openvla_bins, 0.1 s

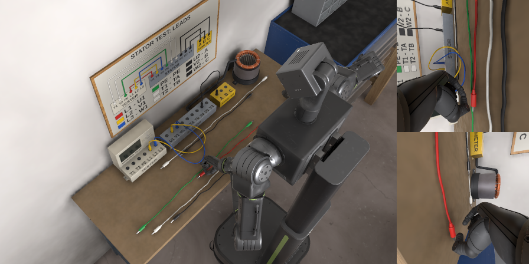R 453 -176 1887, 40 -8 91, -80 -51 31, 11, tips 15 23 90, 14 55 91, 6 37 62, -9 34 55, -18 33 50. L 20 167 1671, -64 60 48, 37 79 -49, 0, tips 14 -34 90, 17 -43 91, 6 -36 57, -8 -34 51, -18 -34 46. Base. Camera 2383, 1 -53 -85

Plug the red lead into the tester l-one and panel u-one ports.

128 128 128 128 128 128 36 128 128 128 128 128 128 128 128 128 128 128 128 128 128 128 128 128 128 128 128 128 11 128 131 128 128 124 128 128 128 129 128 129 129 128 128 128 128 128 128
